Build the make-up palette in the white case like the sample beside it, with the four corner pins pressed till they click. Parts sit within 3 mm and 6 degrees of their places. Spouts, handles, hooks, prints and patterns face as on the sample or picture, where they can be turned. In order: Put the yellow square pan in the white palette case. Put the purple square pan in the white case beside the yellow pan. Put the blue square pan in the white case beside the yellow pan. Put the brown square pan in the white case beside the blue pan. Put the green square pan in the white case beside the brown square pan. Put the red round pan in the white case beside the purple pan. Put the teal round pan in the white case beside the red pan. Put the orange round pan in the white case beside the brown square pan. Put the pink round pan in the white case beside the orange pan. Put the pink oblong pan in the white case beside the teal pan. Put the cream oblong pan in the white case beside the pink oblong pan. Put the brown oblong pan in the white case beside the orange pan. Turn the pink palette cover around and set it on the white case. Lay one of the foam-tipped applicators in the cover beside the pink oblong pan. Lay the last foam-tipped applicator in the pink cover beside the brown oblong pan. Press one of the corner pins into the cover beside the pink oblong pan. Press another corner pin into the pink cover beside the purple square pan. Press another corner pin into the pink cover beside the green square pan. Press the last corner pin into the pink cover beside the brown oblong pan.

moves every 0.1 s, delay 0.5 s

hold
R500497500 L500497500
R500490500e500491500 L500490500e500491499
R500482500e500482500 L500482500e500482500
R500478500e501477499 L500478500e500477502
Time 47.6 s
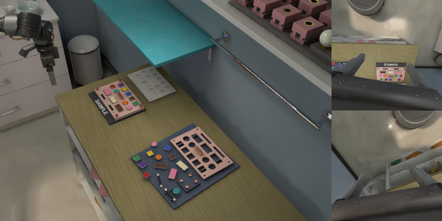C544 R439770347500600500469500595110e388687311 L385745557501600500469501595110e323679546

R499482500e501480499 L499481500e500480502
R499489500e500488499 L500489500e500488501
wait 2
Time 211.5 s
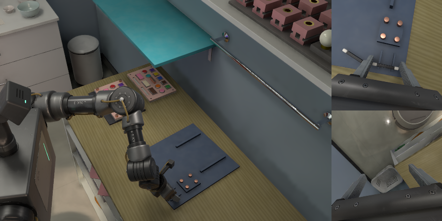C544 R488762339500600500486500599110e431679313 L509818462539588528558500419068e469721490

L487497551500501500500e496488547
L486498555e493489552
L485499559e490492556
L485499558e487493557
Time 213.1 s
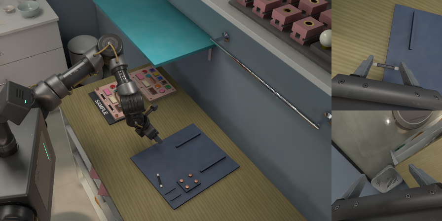C544 R488762339500600500486500599110e431679313 L491811534540588526555500417068e448714559

L485499559e443521529
L486500558501501500500e447518522
L486500558e453514516
L485500558e456512512
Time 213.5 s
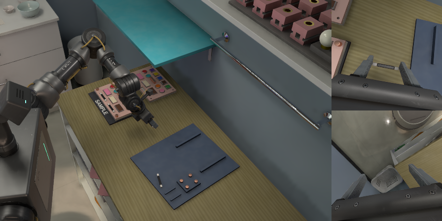C544 R488762339500600500486500599110e431679313 L486811557540588526555500416068e428721580

L486499558500501499500
L486500557
L485500558
L485501558
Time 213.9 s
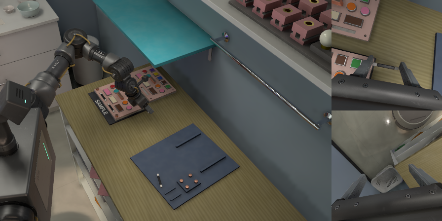C544 R488762339500600500486500599110e431679313 L481810581540588526554500416068e406729592

L486503557501501500500
L486506557
L487506552
L489505544500501500500
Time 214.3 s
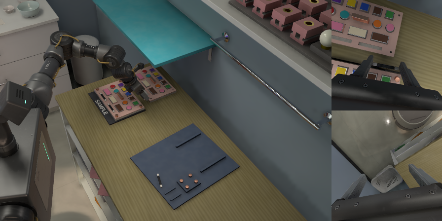C544 R488762339500600500486500599110e431679313 L475810604541588525553499415068e389735596

L493503532
L495503521
L498501511
hold
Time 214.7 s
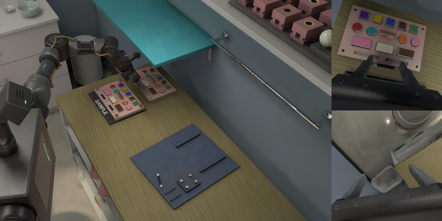C544 R488762339500600500486500599110e431679313 L469812627541588525552500415068e382738597

hold
hold
L500502500501500500500
L500505500
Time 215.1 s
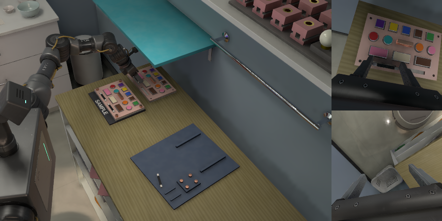C544 R488762339500600500486500599110e431679313 L467814639541588524551500414068e383739597

L500506500
L500506500
L500506500
L500506500
L500504499
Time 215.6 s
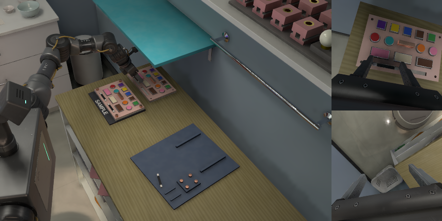C544 R488762339500600500486500599110e431679313 L467814640541588525551501414068e383739597

hold
L499501500
hold
hold
